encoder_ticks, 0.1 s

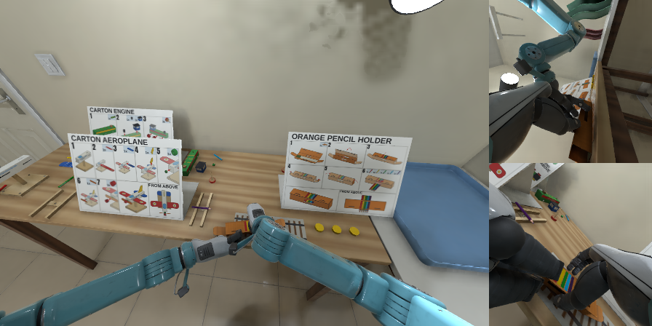R joints 37 17 -66 111 -5 -84 60, 451 -11 29, 15 2 -99, 98 15 15, 55, tips 15 12 125, 21 82 126, 4 82 125. L joints 18 46 -58 114 9 5 -12, 397 45 44, 67 -46 -59, 4 81 -59, 3, tips 15 -38 125, 21 -56 125, 4 -56 125. Torso joints 286. Base. Head 3 41. Camera 160 4 569, 75 4 -66, 5 -100 0
2474,2238,1299,3313,1986,1089,2736,55,15,12,125,21,82,126,4,82,125,2254,2575,1390,3341,2155,2104,1917,3,15,-38,125,21,-56,125,4,-56,125,286,0,0,2048,2080,2517

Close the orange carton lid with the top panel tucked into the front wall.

2472,2248,1297,3325,1991,1096,2728,33,15,24,125,21,70,126,4,70,125,2252,2571,1389,3339,2154,2102,1915,25,15,-26,125,21,-68,125,4,-68,125,286,0,0,2048,2080,2517
